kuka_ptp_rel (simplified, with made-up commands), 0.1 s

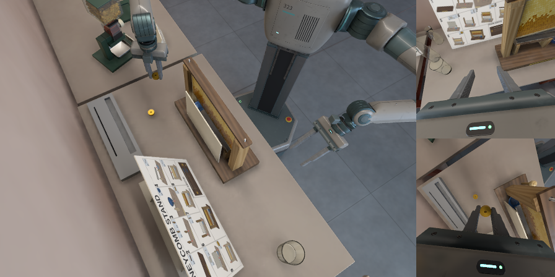R joints 107 72 -99 108 -83 95 -162, 522 -467 293, 1 -1 -100, -31 95 -1, 31. L joints 94 62 -104 129 -123 44 38, 599 194 238, 54 -44 -72, -67 -74 -4, 66. Torso joints 800. Base. Camera 1086 12 1178, -39 -16 -91, -40 91 1

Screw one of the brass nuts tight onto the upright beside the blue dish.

R: PTP_REL {A1 1.22, A2 -0.30, A3 1.40, A4 1.90, A5 1.89, A6 1.61, A7 -0.47}
R: GRIP(23.5)
